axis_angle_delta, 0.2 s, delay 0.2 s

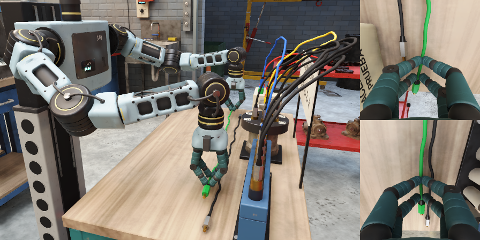R 586 -250 41, 0 0 -100, 100 2 0, 0, tips 19 -4 131, 19 9 132, -19 12 132, -19 -6 132. L 567 355 39, 1 1 -100, -100 -4 -1, 0, tips 19 10 130, 19 -3 131, -19 -13 132, -19 5 132. Base. Camera 705 -871 417, -28 90 -34, 95 30 0

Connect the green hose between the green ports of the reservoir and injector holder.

right position: -0.1 -0.1 0.4; rotation: 0.05 1.00 -0.06 0.1; thumb: 0.0 3.3 -2.6; index: 0.0 -4.8 -4.6; middle: 0.0 -4.9 -4.6; ring: 0.0 4.6 -4.6
left position: -0.1 0.1 0.4; rotation: 0.35 0.90 -0.27 0.2; thumb: 0.0 -2.1 -1.1; index: 0.0 3.2 -2.4; middle: 0.0 3.7 -2.4; ring: 0.0 -3.5 -2.6
base: 0.0 0.0 0.0
